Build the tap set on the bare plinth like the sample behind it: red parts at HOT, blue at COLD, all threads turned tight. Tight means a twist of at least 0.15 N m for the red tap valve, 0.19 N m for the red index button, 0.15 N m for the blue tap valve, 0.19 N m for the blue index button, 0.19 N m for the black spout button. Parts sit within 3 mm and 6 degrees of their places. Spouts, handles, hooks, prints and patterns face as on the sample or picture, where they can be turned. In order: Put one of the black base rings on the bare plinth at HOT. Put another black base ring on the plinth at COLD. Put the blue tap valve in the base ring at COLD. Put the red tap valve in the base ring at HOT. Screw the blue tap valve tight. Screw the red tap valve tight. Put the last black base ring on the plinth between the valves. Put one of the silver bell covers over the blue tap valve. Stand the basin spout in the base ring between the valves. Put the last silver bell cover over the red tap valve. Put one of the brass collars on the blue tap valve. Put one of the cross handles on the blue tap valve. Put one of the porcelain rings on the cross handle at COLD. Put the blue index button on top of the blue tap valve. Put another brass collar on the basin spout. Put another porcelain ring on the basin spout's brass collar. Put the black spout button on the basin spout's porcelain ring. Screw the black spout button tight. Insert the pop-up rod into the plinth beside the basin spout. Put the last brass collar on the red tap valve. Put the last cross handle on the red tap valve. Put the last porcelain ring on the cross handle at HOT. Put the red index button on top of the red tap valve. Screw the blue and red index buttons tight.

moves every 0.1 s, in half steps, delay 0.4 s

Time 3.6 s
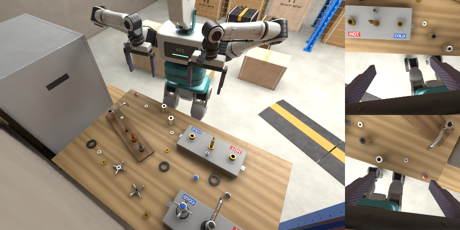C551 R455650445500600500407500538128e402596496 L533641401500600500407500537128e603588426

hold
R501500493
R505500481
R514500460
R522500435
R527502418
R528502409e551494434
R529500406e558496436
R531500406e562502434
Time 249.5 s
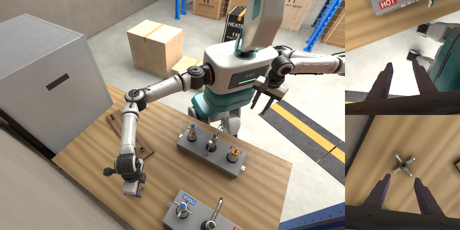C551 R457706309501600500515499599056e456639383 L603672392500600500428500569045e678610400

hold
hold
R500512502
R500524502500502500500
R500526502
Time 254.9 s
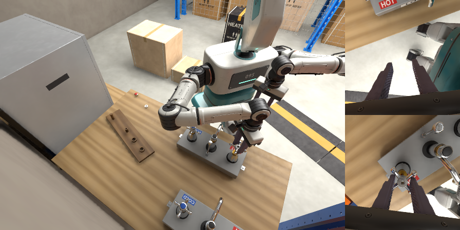C551 R570682345500600500477500597035e496627349 L603672392500600500428500569045e678611400

R500510500
R500510500
R500510500
R500512500
R500512500
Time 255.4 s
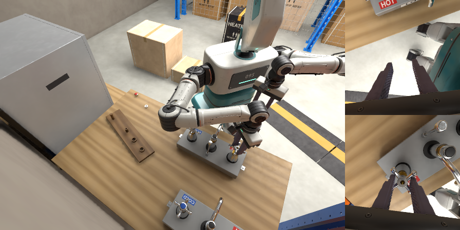C551 R570684345500600500477500597035e495628349 L603672392500600500428500569045e678611400

R500510500
R500510500
R500510500
R500510500
R500510500
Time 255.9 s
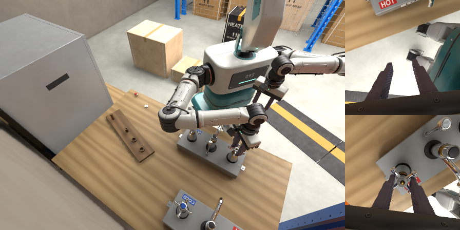C551 R570687345500600500477500597035e495630349 L603672392500600500428500569045e678611400

R498508500500500500521
R498504500
hold
R500502500
hold
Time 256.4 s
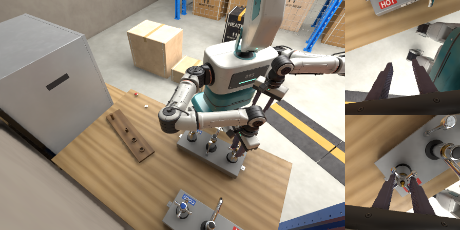C551 R570691345500600500477500597035e495631349 L603672392500600500428500569045e678611400

hold
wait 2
R500488500
R500472500
R500446500e502468504
R500426500
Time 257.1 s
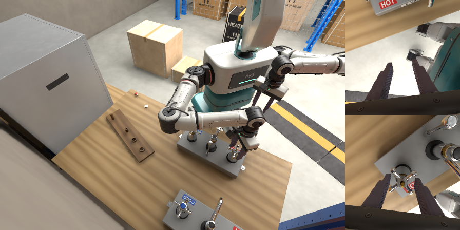C551 R570691345500600500477500597056e495631349 L603672392500600500428500569045e678611400

R500416500
R500420500
R500440500
R500462500e507472505
R500482500e503476506
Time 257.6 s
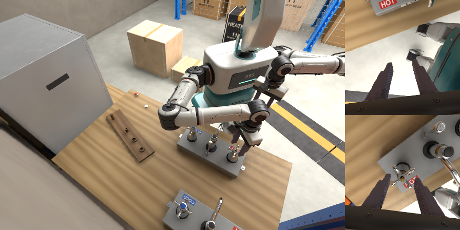C551 R569680345500600500477500597056e495626350 L603672392500600500428500569045e678611400

Re502492502
hold
hold
hold
B499500496
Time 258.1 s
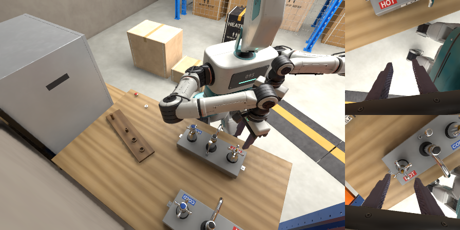C551 R570666345500600500477500597056e497618351 L603671392500600500428500569045e678610400

B499500490
B500500483
B501500476
B500500469
B500500462
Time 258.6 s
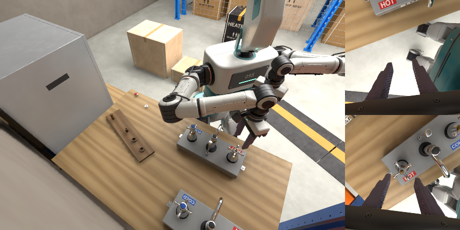C551 R568666345500600500478500598056e496618352 L603672392500600500429500570045e677611399

B500500456
R498500500 L498500500 B500500450
B500500445
B500500439
B501500435
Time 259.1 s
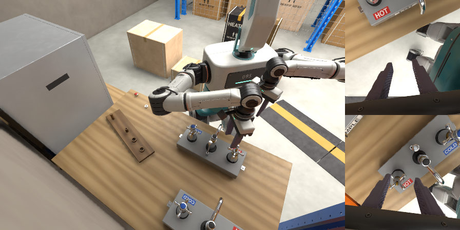C551 R555666347500600500491500600056e484618363 L595672389500600500438500579045e670611387

B501500430
B500500427
R498500501 B500500423
R498500501500502500500 B500500421
B500500419
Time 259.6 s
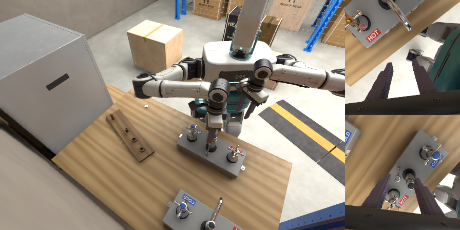C551 R530666355500600500515500599056e465618387 L579672387500600501458500591045e651610366

R500500500 B500500418
B500500416
B501500416
B501500417
B500500418
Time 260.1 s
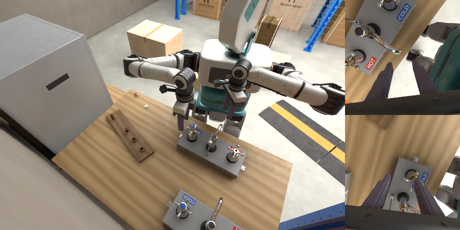C551 R506666371500600500541500591056e453618416 L562672388500600500484500599045e629610351

B500500419
B500500421
B500500425
B500500428
B500500432
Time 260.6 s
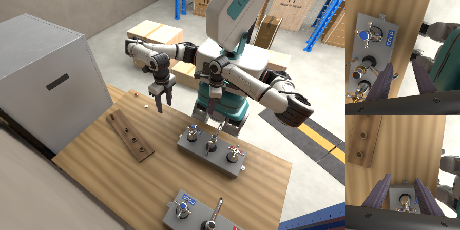C551 R483666400500600500570500571056e448618465 L541672397501600500519500598045e588610339

B500500436
B501500441
R500500498 B501500446
B500500452
B500500458
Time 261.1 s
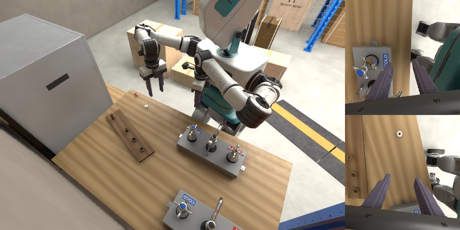C551 R472666428500600500587500550056e457618499 L528672409501600500545500590045e557610340

B500500465
B500500471
B500500478
B500500485
R500500498502498500500 L500500498 B500500492
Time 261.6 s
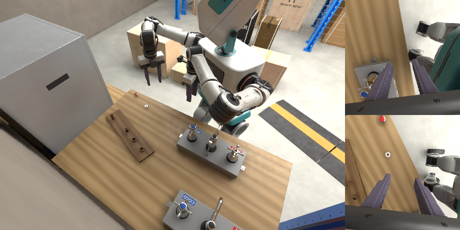C551 R469666446500600500594500534056e466618519 L521672418501600500560500580045e538610345

B497500495
R500500498500500500500 B488500490
B476500479
L504498504 B463501467
R504498504 B452502458
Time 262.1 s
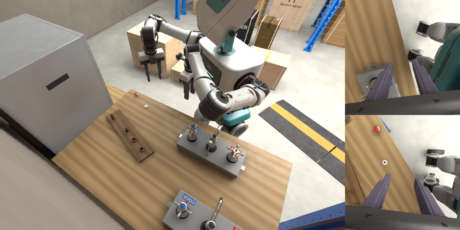C551 R469666451500600500595500530056e470618524 L519672421501600500564500577045e533611348

B444503451
R502498502 L502498502500500502500 B439503446
B437503443
L500500500 B438503444
B441503447
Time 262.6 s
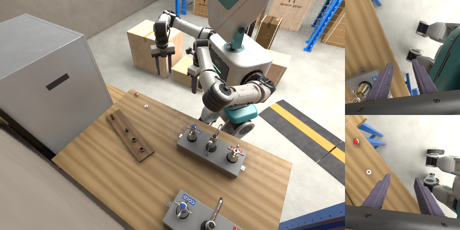C551 R487666469500600500598500519056e491618539 L533672434501600500572499570045e537611357

B447503452
B455502460
B466501469
B478501480
B491500492
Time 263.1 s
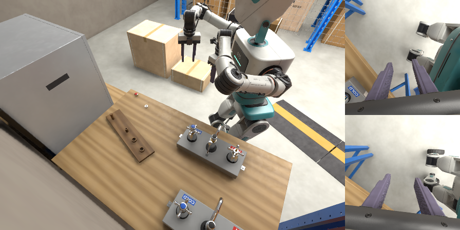C551 R528666500500600500600500497056e553618568 L565671455500600500586500552045e553610381

R497502497 L497502497 B500500503
B502500512
B502500521
B502500529
R499500498 B502500537
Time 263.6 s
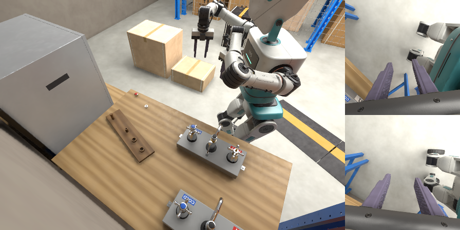C551 R541666507500600500600500490056e570618574 L575671460500600500589500546045e559610387

L499500498 B502500545
B503500553
B504500560
R499500498 B504500565
B505500570
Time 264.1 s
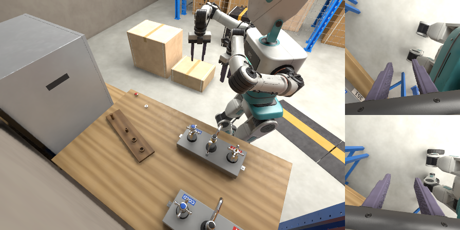C551 R536666496500600500600500500056e559618567 L574672453500600500583500555045e564611379

B505501574
B505501578
B505500580
B505500581
B506500581
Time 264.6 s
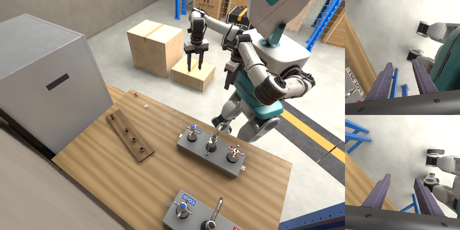C551 R529666466500600500596500527056e531618539 L578672435500600500565500576045e590611361

B506501581
B505501579
B505501576
B505500573
B505500568
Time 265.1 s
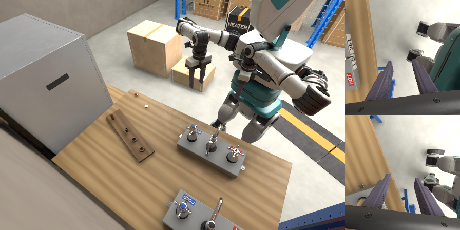C551 R530666435500600500585500553056e514618509 L586672419500600500542500591045e614611351

B504500563
B503500557
B503500550
B503500542
R499500502 B503500534
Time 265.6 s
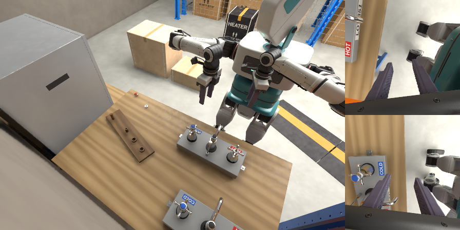C551 R540666405500600500567500574056e504618471 L598672405500600500515500599045e645611348

B502500525
B501500517
R499500502 L499500502 B500500508
hold
hold
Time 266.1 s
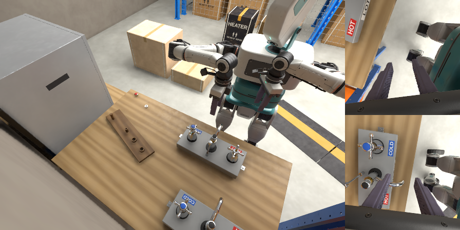C551 R550666389500600500553500585056e503618445 L607672399500600500498500600045e666611351

hold
hold
R488504505500500500485
R474510512
R451520524500498500500
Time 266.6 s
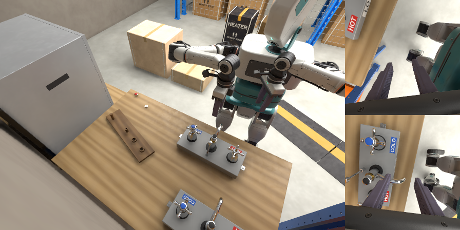C551 R551666388500600500552500585056e503618443 L608672399500600500497500600045e667611352

R432528532500496500500
R418532539500492500500
R411534541500488500500
R411534541502486501500
R411536541502486501500
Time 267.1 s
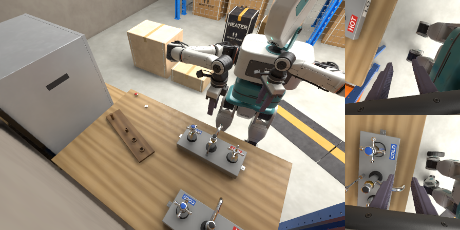C551 R543669392500600500551500586041e500621448 L608672398500600500497500600045e667611352

R411536541500486500500
R411534541499484502500
R410534539500484503500
R410536539502484501500
R411536538500484500500
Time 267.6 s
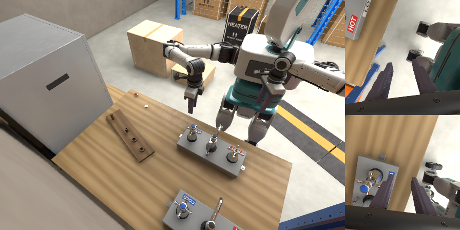C551 R517680404501600500540500592041e494632473 L608672399500600500497500600045e667611352

R410534539499484502500
R410534539500484503500
R411534538500484503500
R411534538502486501500
R410536539500486500500
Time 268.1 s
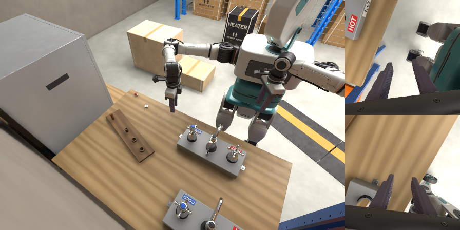C551 R492690415501600500525500597041e495637489 L608672399500600500497500600045e667611352

R410536539499484502500
R413534542500484503500
R426532548500488503500
R441532555499490502500
R453538562
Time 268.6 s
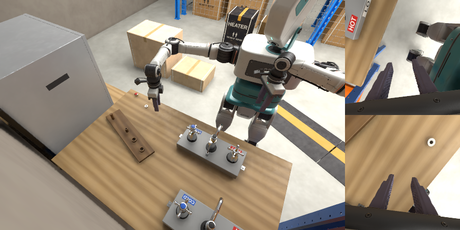C551 R468699426501600500511500599041e496639495 L608672399500600500497500600045e667611352

R464542561500496503500
R478540542
R489530519
R496516507
hold
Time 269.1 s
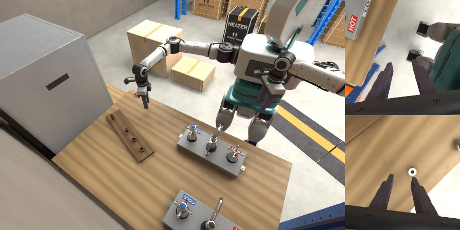C551 R453708439500600500504500600041e498640499 L608672399500600500497500600045e667611352

hold
hold
hold
hold
R500500497
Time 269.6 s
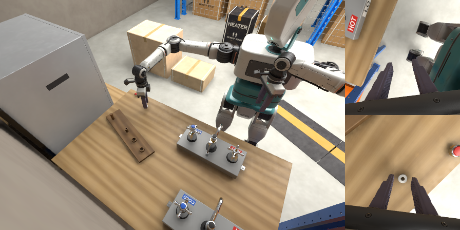C551 R451714444499600500503500600041e499640502 L608672399500600500497500600045e667611352

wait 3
R500508500
R500514500
R500516500
R500514500501502498472
R500510500
R500504500500500500500
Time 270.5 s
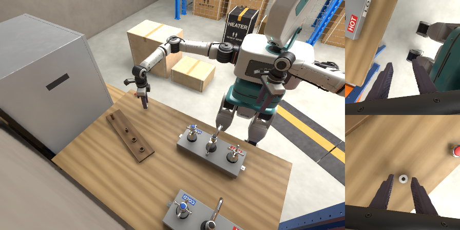C551 R451715443499600500503500600041e499640501 L608672399500600500497500600045e667611352

hold
R500500503
hold
R500500500
R500500500500498500490
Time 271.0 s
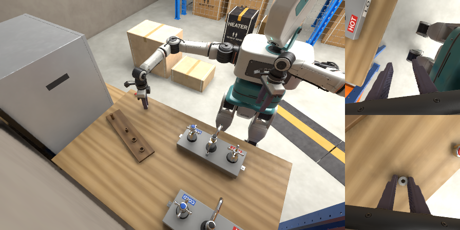C551 R451717443500600500503500600021e498640501 L608672399500600500497500600045e667611352

hold
R500500500
hold
hold
R501486498 L501512498
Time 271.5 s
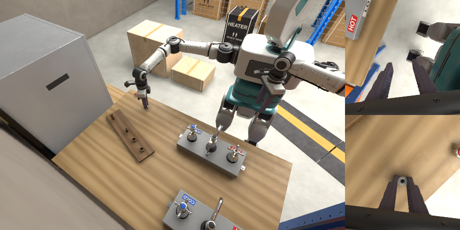C551 R451717444500600500503500600021e498640501 L608672399500600500497500600045e667611352

R504468493 L504530495
R516454469 L509556492
R529448443 L512576489
R540452434500498500500 L516588490
R551462436500494500500 L515584494e506540490
R565464437498492499500 L513562500e505526494
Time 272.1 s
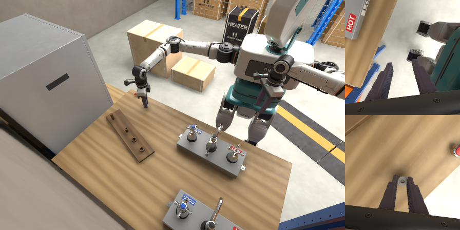C551 R451713442500600500503500600021e498640501 L609676398500600500497500600045e667612351

R577462439500492497500 L509538502
R583460439501490498500 L504518501
R584462437501488498500
R583462439498488499500
R583462439498488499500e494488451
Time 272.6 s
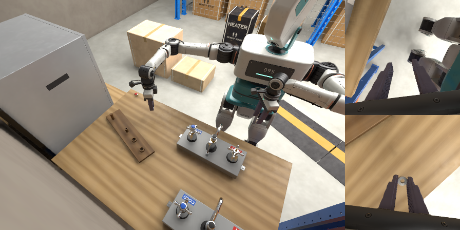C551 R468700423500600500497500600021e496640493 L613697397500600500497500600045e669624347

R583462439500486500500e495484444
R584462437501486498500
R584462437500488497500
R582460436498488499500
R583462439500488500500
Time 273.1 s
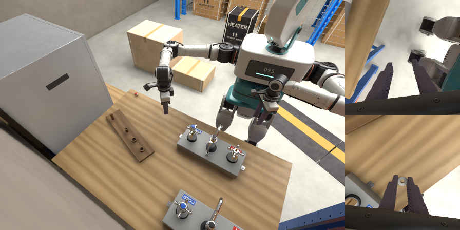C551 R488690408499600500487500599021e494638483 L613697397500600500497500600045e669624347

R581462437500488500500
R582470436500488497500e519466424
R582480436498488499500e523464428
R584488434498488499500e529474425
R586492434498488499500
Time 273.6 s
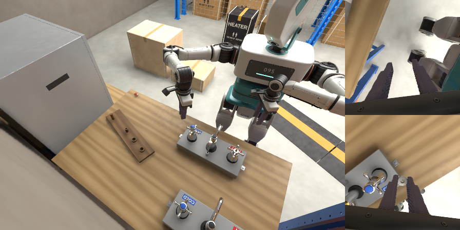C551 R513678389499600500474499597021e495634458 L613698397500600500497500600045e669624347

R586494431500488500500
R586496431500488500500
R586498431498488499500
R586498431497490500500
R588498433497492500500
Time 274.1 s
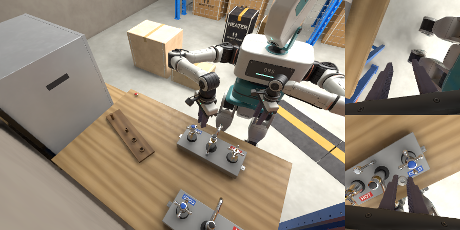C551 R536675371500600501463499593021e505627436 L613698397500600500497500600045e669624347

R586500431498494499500
R578510438498496499500
R566520446
R541526467
R517528486
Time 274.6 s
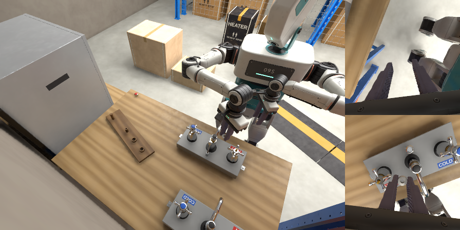C551 R560674352500600501455499590021e523624415 L613698397500600500497500600045e669624347

R503518497
hold
hold
hold
R499502502
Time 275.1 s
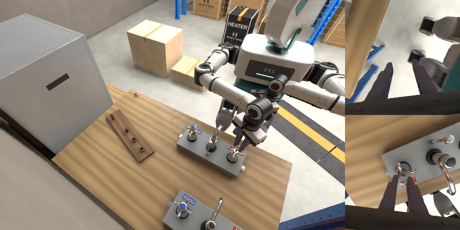C551 R570680344500600500455500589021e532626408 L613698397500600500497500600045e669624347

R499504502
R499508502
R499510502
R500510500
R500510500
R500510500
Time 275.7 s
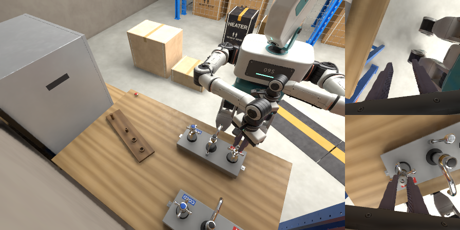C551 R570681345500600500455500589021e532627408 L613698397500600500497500600045e670624347

R498510499
R500510500
R500512500
R500512500
R500510500500498500500
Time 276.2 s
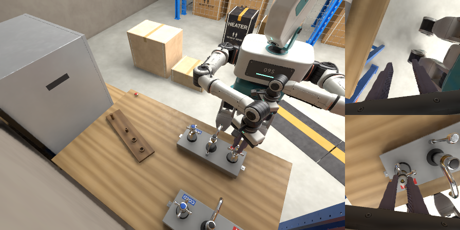C551 R569684345500600500455500589021e531629408 L613698397500600500497500600045e670624347

R498512499500498500520
R498506499500500500500
hold
hold
R500500500
